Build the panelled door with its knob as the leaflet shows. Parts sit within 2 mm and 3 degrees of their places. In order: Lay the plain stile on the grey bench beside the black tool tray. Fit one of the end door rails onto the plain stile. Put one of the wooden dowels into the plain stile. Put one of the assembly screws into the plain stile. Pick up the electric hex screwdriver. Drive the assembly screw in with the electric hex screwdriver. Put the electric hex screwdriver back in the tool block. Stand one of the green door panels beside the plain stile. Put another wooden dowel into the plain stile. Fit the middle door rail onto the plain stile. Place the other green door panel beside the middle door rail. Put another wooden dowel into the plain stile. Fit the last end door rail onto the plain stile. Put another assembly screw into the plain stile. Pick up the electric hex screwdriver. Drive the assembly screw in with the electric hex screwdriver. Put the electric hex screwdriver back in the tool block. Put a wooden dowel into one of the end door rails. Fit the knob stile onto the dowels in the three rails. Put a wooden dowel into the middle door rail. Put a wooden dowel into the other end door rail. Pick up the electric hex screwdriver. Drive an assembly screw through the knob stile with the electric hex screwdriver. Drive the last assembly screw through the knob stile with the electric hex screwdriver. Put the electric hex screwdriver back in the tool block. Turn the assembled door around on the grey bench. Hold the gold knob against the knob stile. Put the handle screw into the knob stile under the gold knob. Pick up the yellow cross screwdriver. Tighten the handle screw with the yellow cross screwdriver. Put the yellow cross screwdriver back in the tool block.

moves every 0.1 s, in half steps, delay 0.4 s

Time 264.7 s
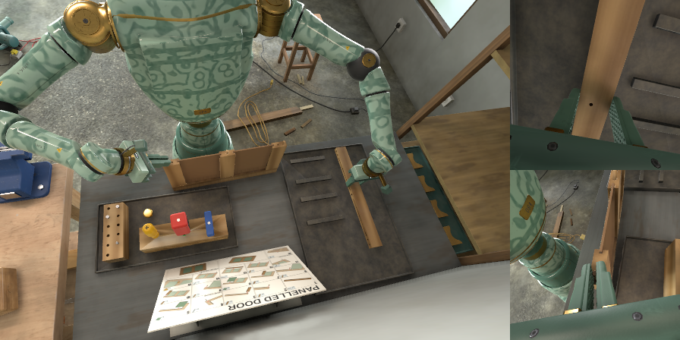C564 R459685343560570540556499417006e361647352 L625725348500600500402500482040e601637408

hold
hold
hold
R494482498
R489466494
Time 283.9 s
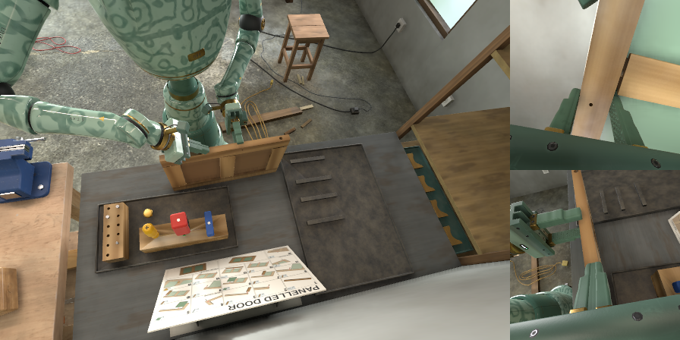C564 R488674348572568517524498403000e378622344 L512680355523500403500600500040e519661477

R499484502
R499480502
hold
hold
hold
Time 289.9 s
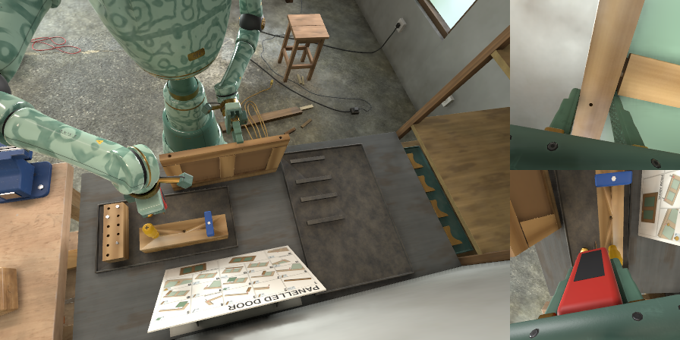C564 R458664305495600507536508407041e395597329 L512680356522500403500600500040e520661477

R393554502491484497500
R408548503488488498500
R425538503490492499500
R450522503492494497500
R471512503
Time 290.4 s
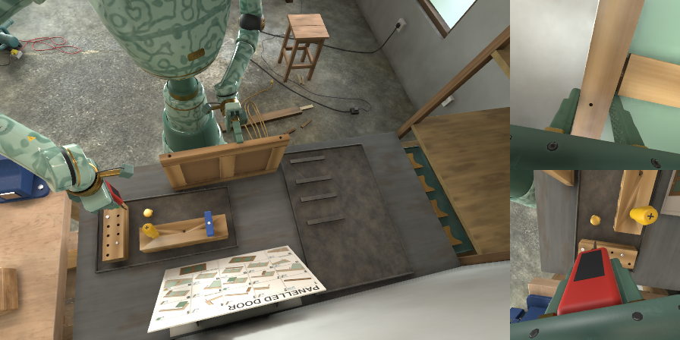C564 R427673308498600507553507416041e370595339 L512680356522500403500600500040e520661477

R489504500
R497500501499500502500
hold
hold
R503506503
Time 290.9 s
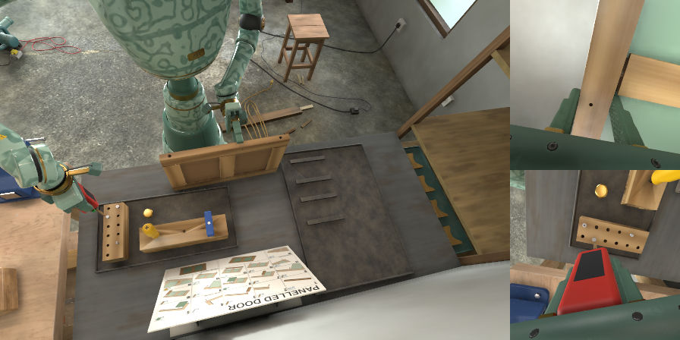C564 R410682308501600500560500420041e359592346 L512680356522500403500600500040e520661477

R504516506
R504520506
R503516503
R503510503
R501506503
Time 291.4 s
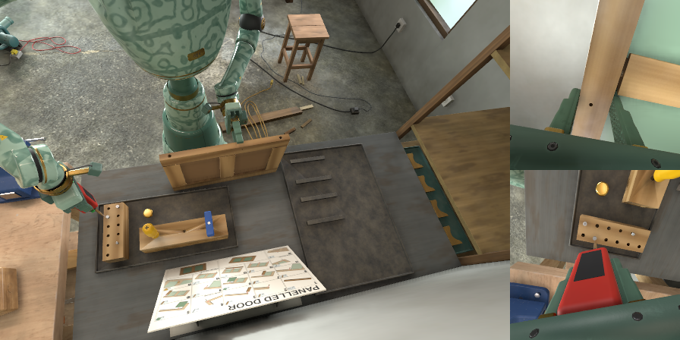C564 R409683308500600500560500420041e359593346 L512680356522500403500600500040e520661477

hold
hold
hold
hold
hold
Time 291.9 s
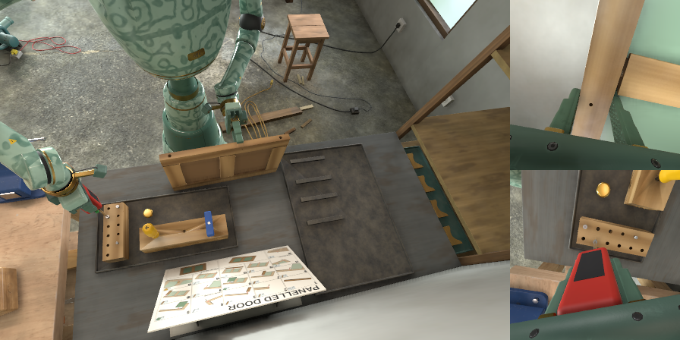C564 R410687309500600499560500420041e361594345 L512680356522500403500600500040e520661477

hold
hold
hold
hold
hold
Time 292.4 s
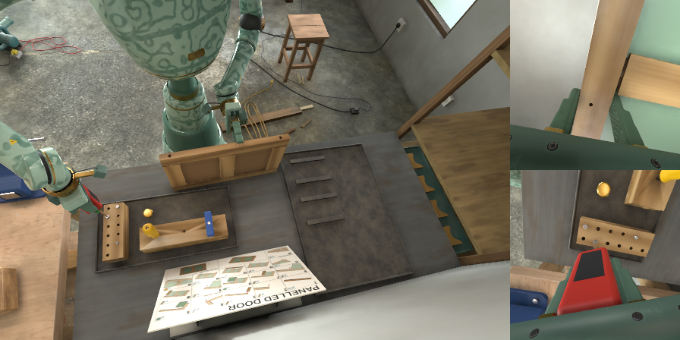C564 R410688309500600500560500420041e361594345 L512680356522500403500600500040e520661477

hold
hold
hold
hold
hold
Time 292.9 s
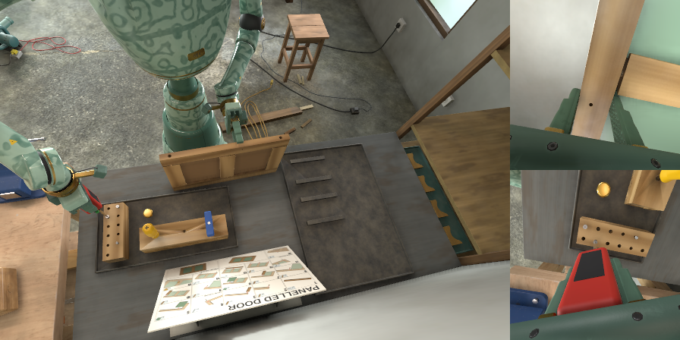C564 R410688309500600500560500420041e361594345 L512680356522500403500600500040e520661477

hold
hold
hold
hold
hold
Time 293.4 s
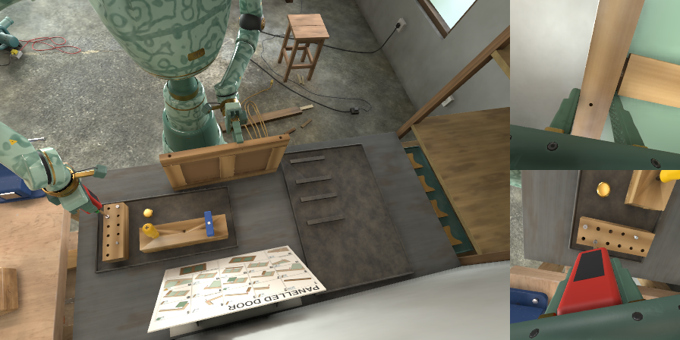C564 R410688309500600500560500420041e361594345 L512680356522500403500600500040e520661477

hold
hold
hold
hold
hold
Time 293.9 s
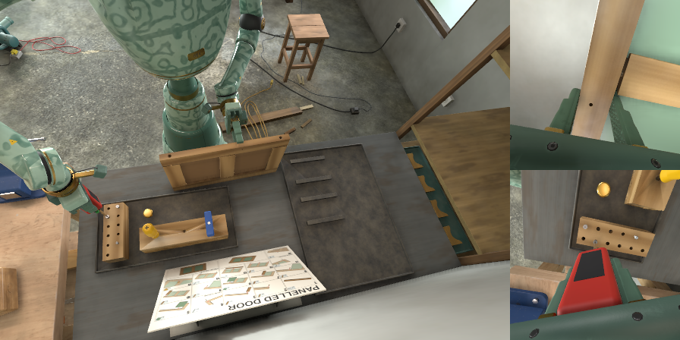C564 R410688309500600500560500420041e361594345 L512680356522500403500600500040e520661477

R499494502
R501484503
R502460501
R502442501
R500432500
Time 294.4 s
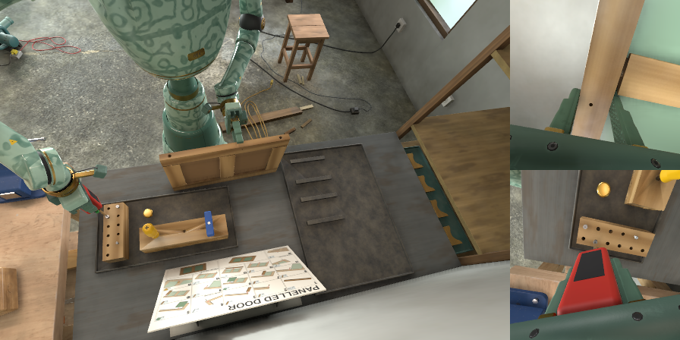C564 R410688309500600500560500420041e361594345 L512680356522500403500600500040e520661477

R504432501
R523432500499504496500
R546432497498508493500
R563430497496512492500
R574428501496514492500
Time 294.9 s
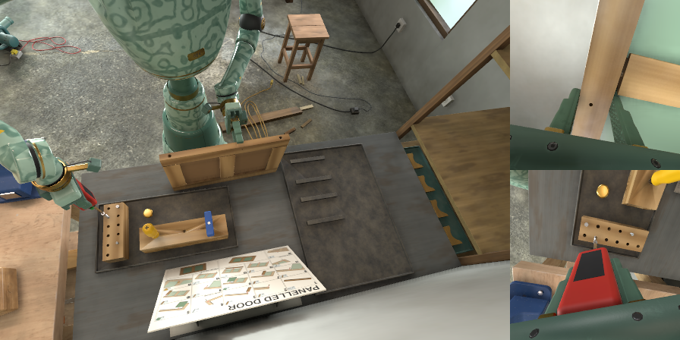C564 R410677309500600499560500420041e358591348 L512680356522500403500600500040e520661477

R578428507498516493500
R579428509498518493500
R577428515500520494500
R575430521501522496500
R576430525501522496500
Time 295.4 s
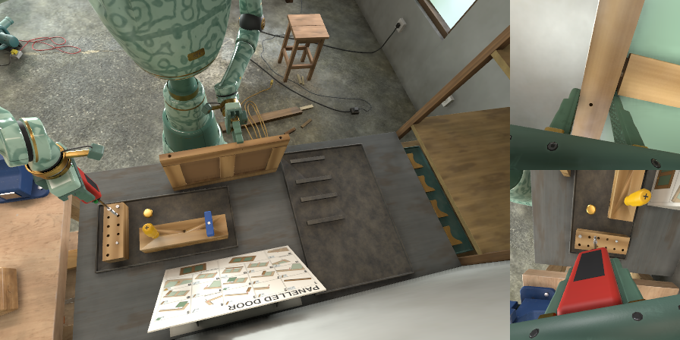C564 R422660309505600497553495415041e359589346 L512680356522500403500600500040e520661477

R575432529501522498500
R573434533503522499500
R574436535503522499500
R576438538504522501500
R576440542504524501500
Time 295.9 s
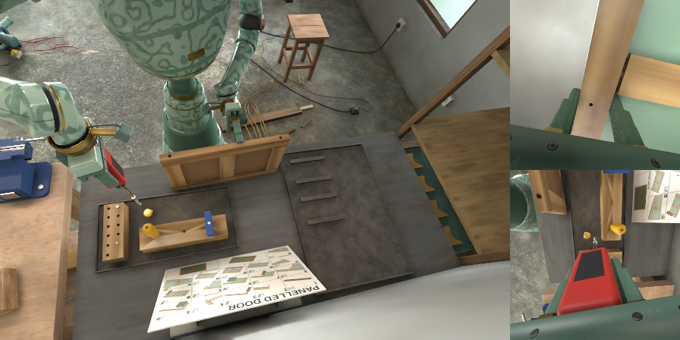C564 R442641313509600496536493407041e369589338 L512680356522500403500600500040e520661477

R576442544504524501500
R575446546504522501500
R576450549503520503500
R579452552503520503500
R581458552505520504500
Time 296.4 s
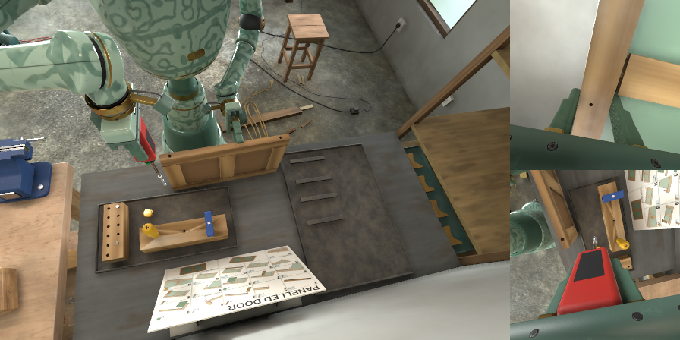C564 R462625322507600497516496401041e388587330 L512680356522500403500600500040e520661477

R581462552505518504500
R583470553503516503500
R585474554503514503500
R587482553503512503500
R587490553501508503500
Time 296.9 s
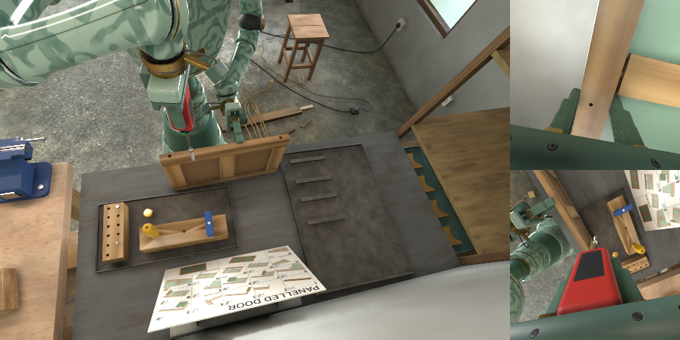C564 R482613335503600499496500400041e412580327 L512680356522500403500600500040e519661477

R589500549501504503500
R589510547
R591520543500496500500
R590530539498492499500e584520551
R590538532499488497500e576524555
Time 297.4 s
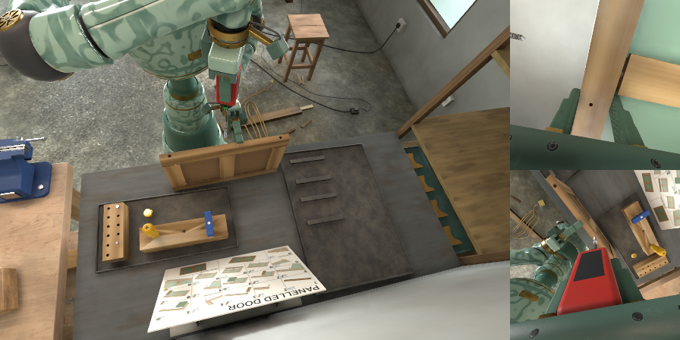C564 R507607350499600502484502401041e443574335 L512680356522500403500600500040e519661477

R586546527499484497500
R579552522497482497500
R570550517496480494500
R550538509498484495500
R528522504499490497500
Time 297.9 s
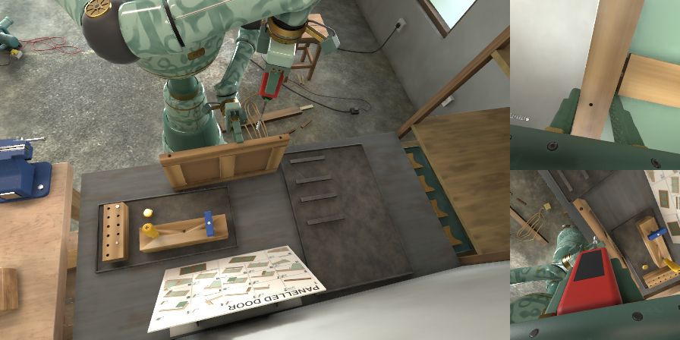C564 R528613359498600502488502401041e461576346 L512680356522500403500600500040e519661477

R513510498
R504502499
hold
hold
R504502501
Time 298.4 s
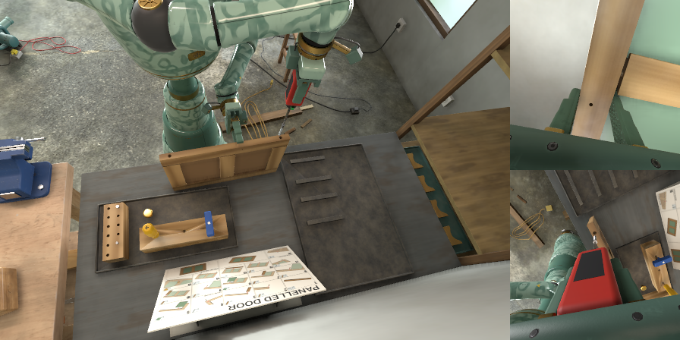C564 R544624363500600500501500400041e473580358 L512680356522500403500600500040e519661477

R506506502
R506508502
R502508501
R499510502
R499510502
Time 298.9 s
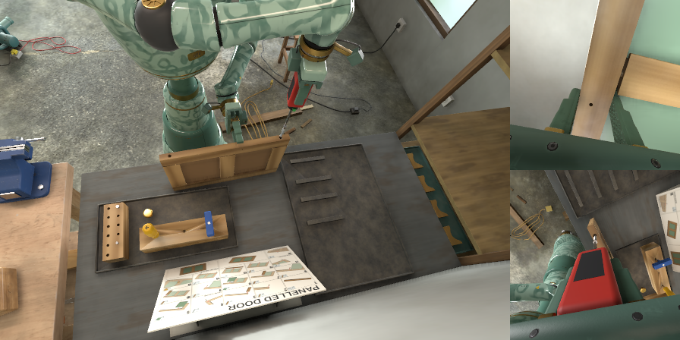C564 R545626363500600500502500400041e474581359 L512680356522500403500600500040e519661477

hold
hold
hold
R500512500
R499526502
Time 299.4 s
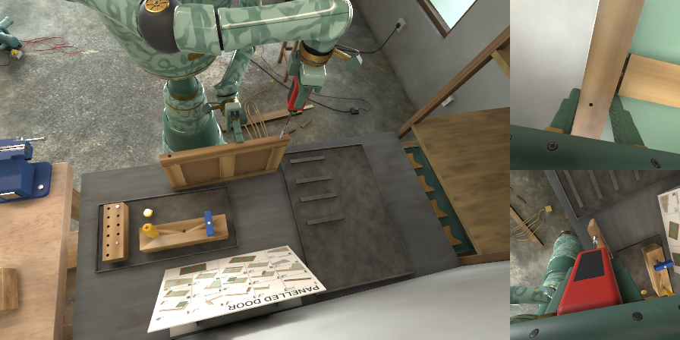C564 R546629363500600500502500400041e474583359 L512680356522500403500600500040e519661477

R499530502
R499526502
R500522500
R500520500
R500510500
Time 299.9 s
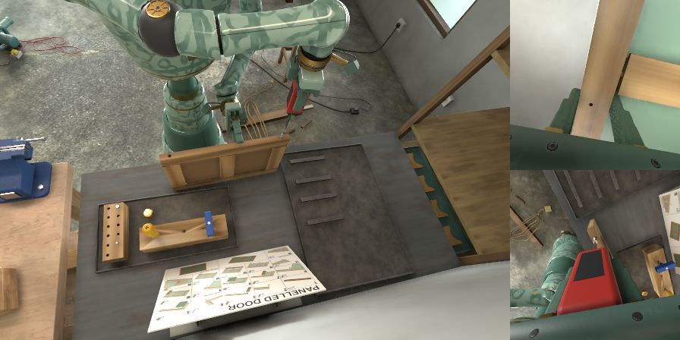C564 R546632363500600500502500400041e474584359 L512680356522500403500600500040e519661477

hold
hold
hold
R499502502
R499508502
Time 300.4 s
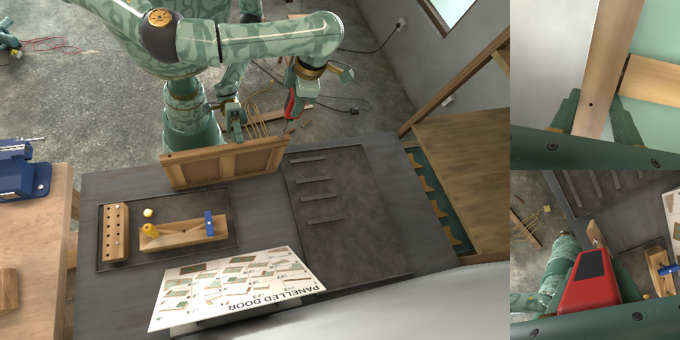C564 R545637363500600500502500400041e474588359 L512680356522500403500600500040e519661477

R500512500
R502512501
R502514501
R502516501499500497500
R500518500
R501520498
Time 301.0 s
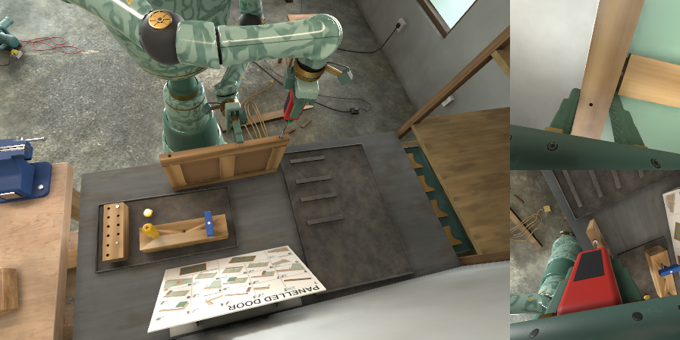C564 R545639363500600500502500400041e474589359 L512680356522500403500600500040e520661477

hold
hold
R503520497
hold
R503520497
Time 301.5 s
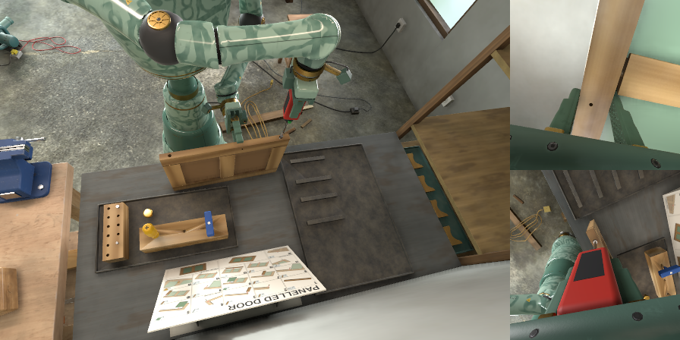C564 R545639363500600500502500400041e474589359 L512680356522500403500600500040e520661477

hold
R503518497
R503518497
R503518497
R503520497
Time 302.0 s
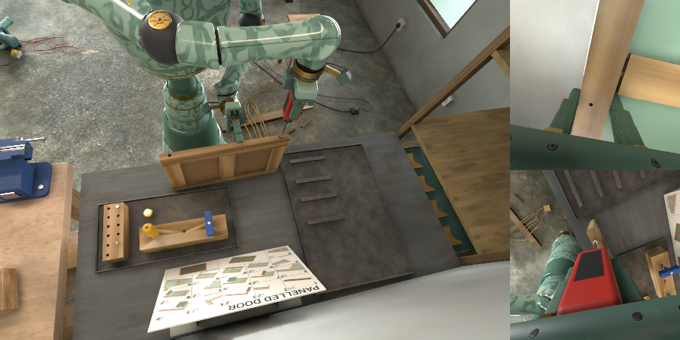C564 R545640364500600500503500400041e474590359 L512680356523501403500600501040e519661477

hold
R503518497
R503520497
hold
R503520497
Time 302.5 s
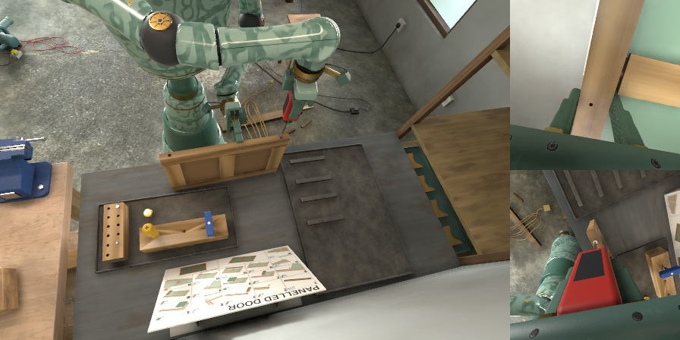C564 R545641364500600500503500400041e474590359 L512680356523501403500600501040e519661477

hold
hold
R503520497
hold
R503520497
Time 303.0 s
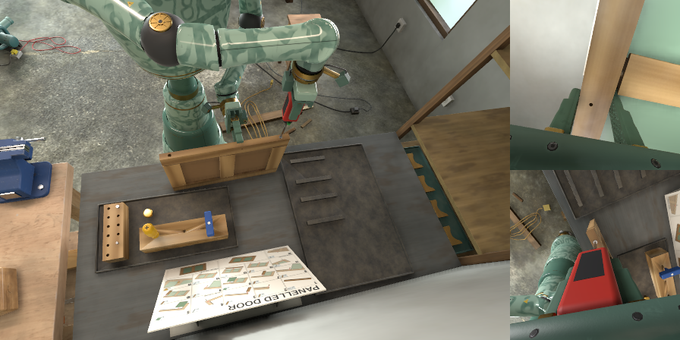C564 R545642364500600500504500400041e474590359 L512680356523501403500600501040e519661477

hold
R503520497
R503520497
hold
R501520496
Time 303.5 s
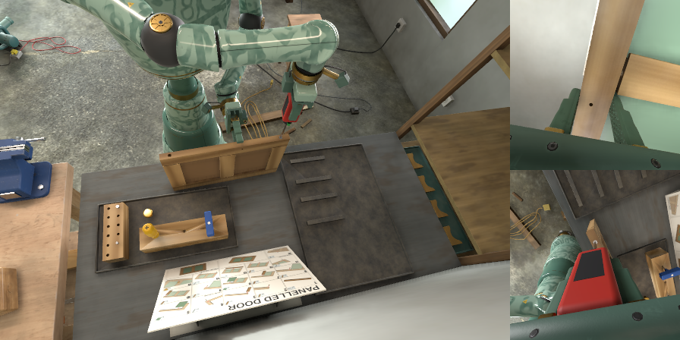C564 R545642364500600500504500400041e474591359 L512680356523501403500600501040e519661477

hold
R501520498
hold
R501520498
hold
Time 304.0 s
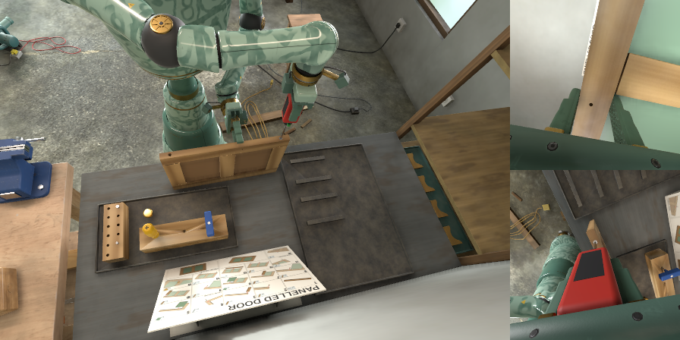C564 R545643363500600500505500400041e474591359 L512681356522501402499600501040e520661477

R501522498
hold
hold
hold
hold
hold
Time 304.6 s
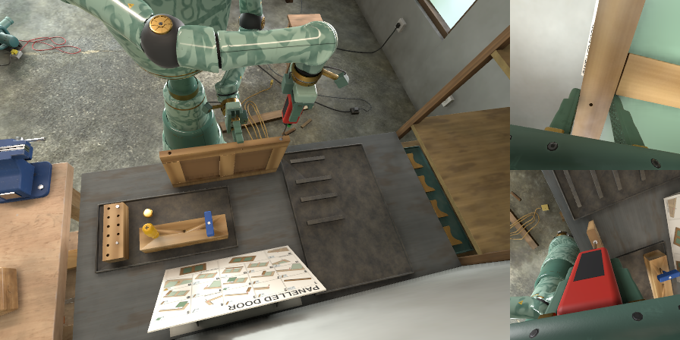C564 R545643363500600499506499400041e473591359 L512681357522502402499600502040e520661478

R500520500
hold
R500522500
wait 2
R501516498502502501500
R501510498502496501500
R500504500502492501500
R499496502503490499500
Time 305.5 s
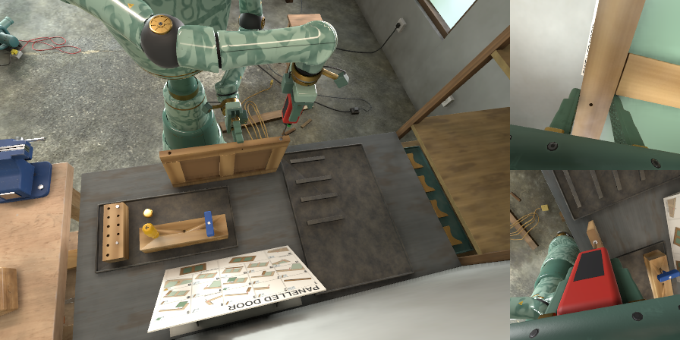C564 R545643363501600498506498400041e473591359 L512681357522502403499600502040e519661478

R499488502503492499500
R499480504
R499476504
R500478500
R500484500
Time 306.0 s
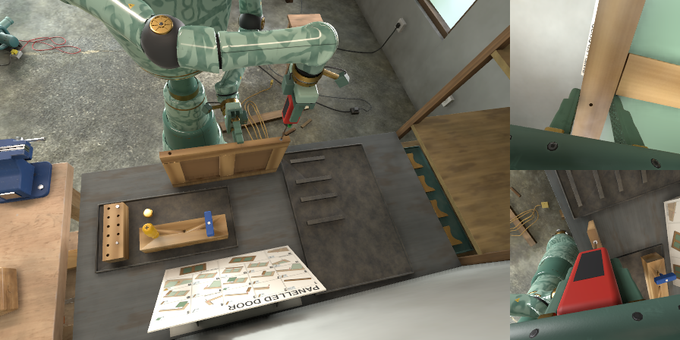C564 R546643363500600499511499401041e473591359 L512681356523502403499600502040e519661478

hold
R497498501
hold
hold
R494476498499500502500
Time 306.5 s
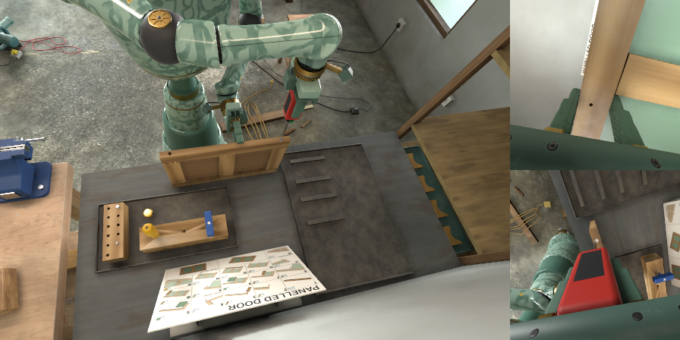C564 R546639363501600500512500401041e473588359 L512681356522502403499600502040e519661478

R484456490496498505500
R453456466490494511500
R418472443485492518500
R395488432485494518500
R383500435488496515500e416490425
R378512443490498511500e407506426 Le501500498
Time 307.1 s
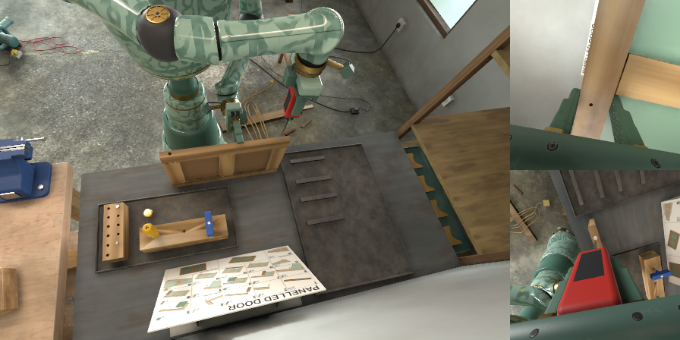C564 R544634362499600499513499401041e473585358 L512681356523502403499600502040e519661478

R378520450493498508500
R380530455496500505500
R381532457497502501500
R380538461498504499500
R381542464501504498500
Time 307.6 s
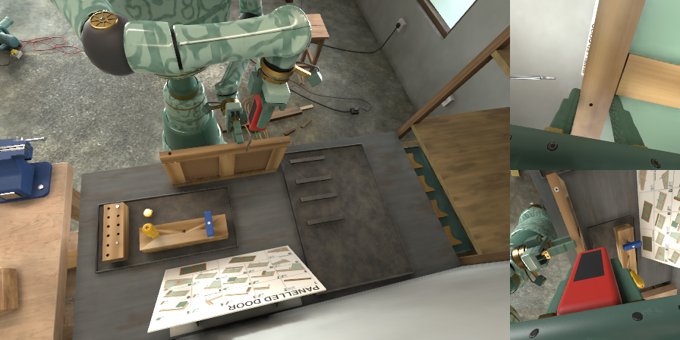C564 R518632347487598486519489402041e455581340 L512681356522502403499600502040e519660477

R382546466501504496500
R384548469502506494500e373536493
R383550471504508495500e371538505
R385552471504508495500e373530516
R389554473505508493500
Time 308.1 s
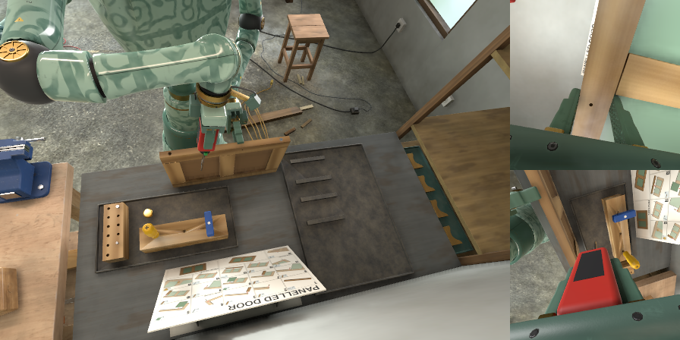C564 R487642336487598484517487402041e424586328 L512681356522502403499600502040e519661478

R391556473505508493500
R391556473505510493500
R390558475506512494500
R392562476509514493500
R396562476509514493500
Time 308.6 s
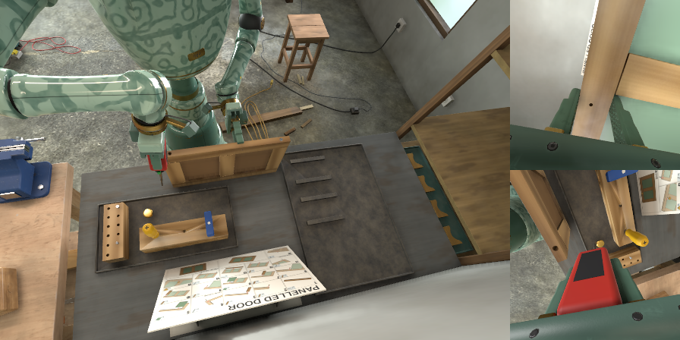C564 R457656328492599488510489401041e390594330 L512681356522502403499600502040e519661478

R407560475508516494500
R418554479508516496500
R441538485504512499500
R465522492502508501500
R486508497
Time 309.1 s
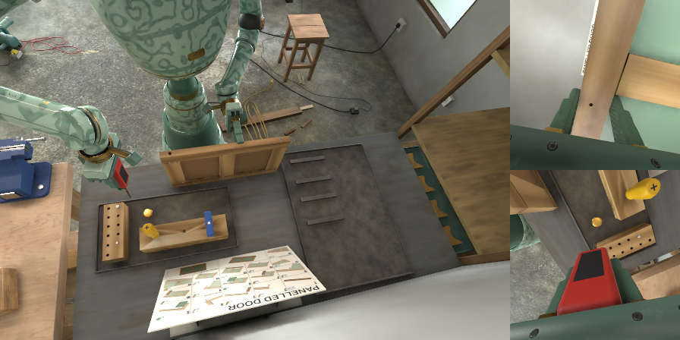C564 R429673321498600496499496400041e365594342 L512681356522502403499600502040e519661478

hold
hold
hold
R503508499
R504518499
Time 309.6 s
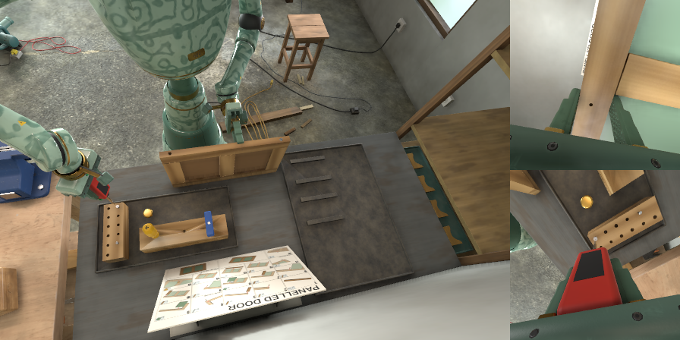C564 R415682318499600500489500401041e359593346 L512681356523502403499600502040e519661478

R504520499
R503514499
R500510500501500498500
R499506502
hold
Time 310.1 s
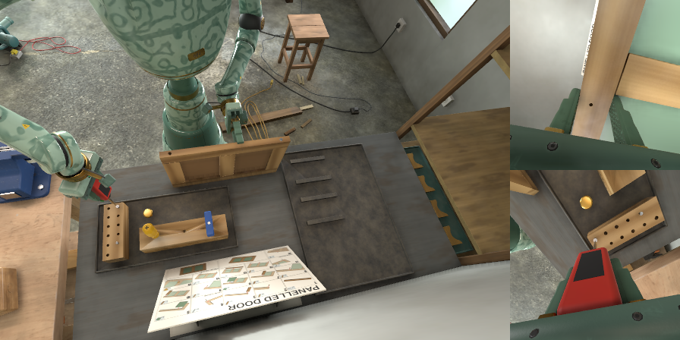C564 R416685317499600500489500401041e360594346 L512681356523502403499600502040e519661478

hold
hold
hold
R499490502
R499478502
